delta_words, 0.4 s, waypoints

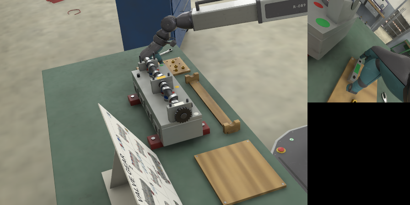R -109 842 1534, 0 100 1, -97 0 -26, 60, tips 15 -7 122, 16 100 120, 6 36 87, -8 31 79, -18 32 70. Base. Camera 850, -6 55 83, 99 12 0

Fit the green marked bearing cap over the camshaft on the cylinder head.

R right 0 close 12t500509500i499490502m500500500r500500500l500500500
